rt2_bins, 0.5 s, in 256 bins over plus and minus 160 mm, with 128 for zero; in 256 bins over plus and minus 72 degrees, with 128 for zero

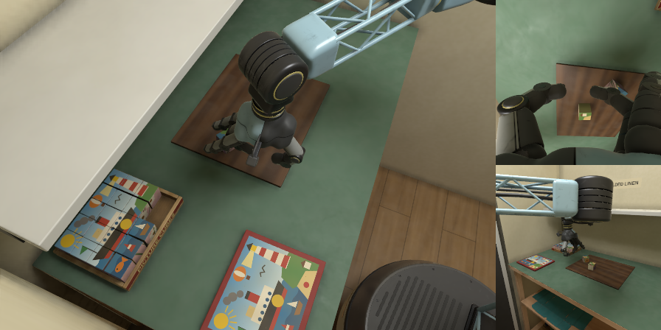R 694 76 95, 6 -7 -100, 97 24 4, 39, tips 0 -33 158, 30 117 163, 0 30 160, -30 122 159. Camera 482 459 738, 29 -45 -84, -83 -56 1

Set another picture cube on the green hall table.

0 150 81 130 123 126 197 190 128 128 128 128 128 128 128 128 128 128 128 128
